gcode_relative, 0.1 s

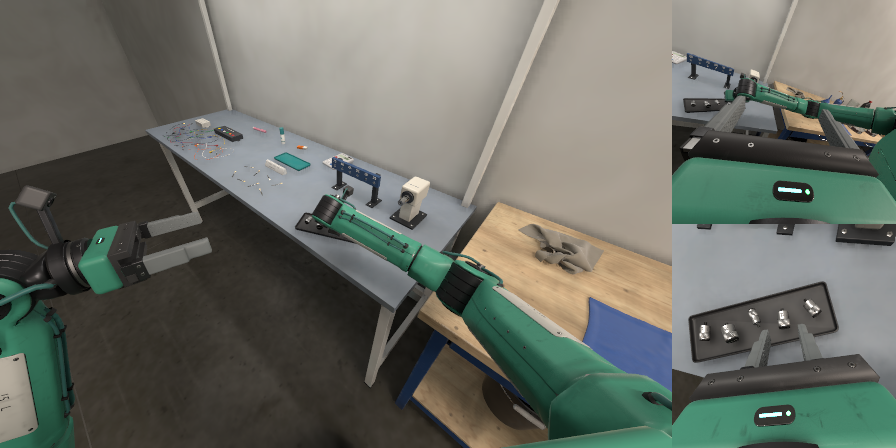R 783 -107 64, 54 -29 -79, -48 -88 -1, 41. L 443 174 384, 44 -89 -7, -86 -45 26, 110. Camera 139 -8 646, 75 -8 -66, -11 -99 0

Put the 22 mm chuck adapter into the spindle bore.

T1 G91 G1 X4.7 Y-2.8 Z-6.0 A0.0 B0.6 C0.5 S37.9
